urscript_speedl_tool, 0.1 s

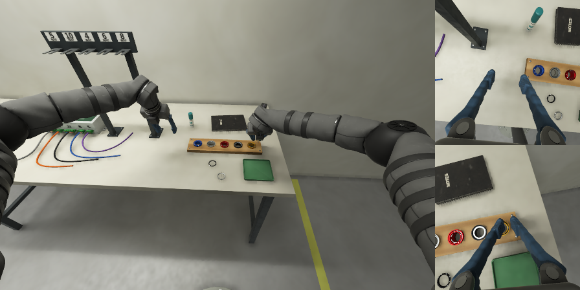R 194 552 637, 13 82 56, 99 -9 -11, 15. L -235 487 619, 3 93 38, 100 0 -7, 60. Camera 1431, 0 69 73, 100 0 0

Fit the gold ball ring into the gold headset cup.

speedl(in_tool([-0.015, 0.070, -0.173, 0.22, -0.43, 0.06]), a=5) # right
rq_move(142) # right
speedl(in_tool([0.000, 0.000, 0.000, 0.00, 0.00, 0.00]), a=5) # left
rq_move(132) # left
